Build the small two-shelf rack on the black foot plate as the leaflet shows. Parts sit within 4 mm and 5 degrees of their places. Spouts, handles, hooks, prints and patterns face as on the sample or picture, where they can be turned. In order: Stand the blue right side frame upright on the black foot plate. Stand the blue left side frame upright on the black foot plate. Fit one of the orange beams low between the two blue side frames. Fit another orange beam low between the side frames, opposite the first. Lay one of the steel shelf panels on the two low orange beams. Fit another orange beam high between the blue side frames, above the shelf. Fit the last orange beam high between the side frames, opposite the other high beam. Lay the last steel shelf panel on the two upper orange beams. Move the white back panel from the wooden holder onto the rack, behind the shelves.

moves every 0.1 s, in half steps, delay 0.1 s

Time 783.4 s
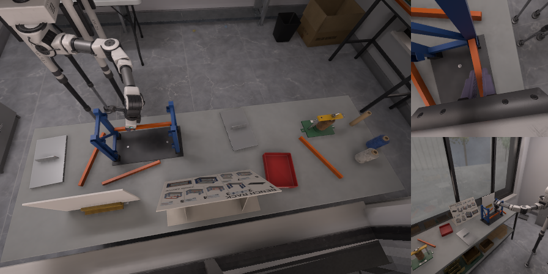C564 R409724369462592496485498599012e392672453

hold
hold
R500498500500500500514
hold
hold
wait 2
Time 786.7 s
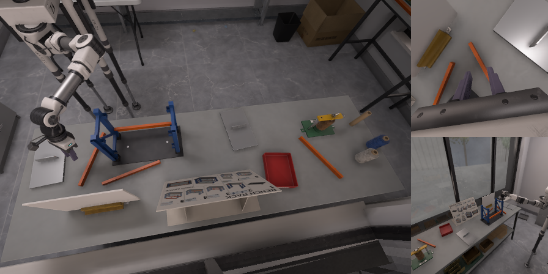C564 R358713321497595468410511541033e381650429

R495594434489466498500
R501576444490472500500
R504554459493480500500
R506528478
hold
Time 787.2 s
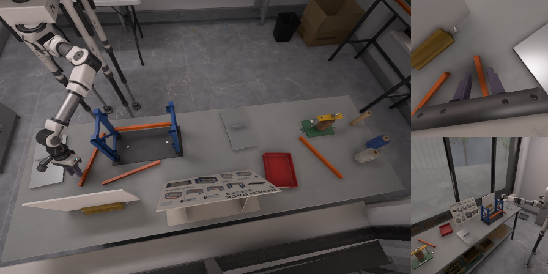C564 R357732308505592462402513518033e376659417

R502500499499500498500
hold
hold
R507514520500498500500
R515526536
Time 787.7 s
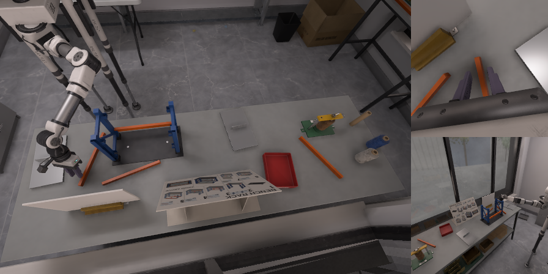C564 R357733307506592461403514517033e375660416

R517538540500498500500
R512540526500498500500
R505542514
R502536506
R500522500
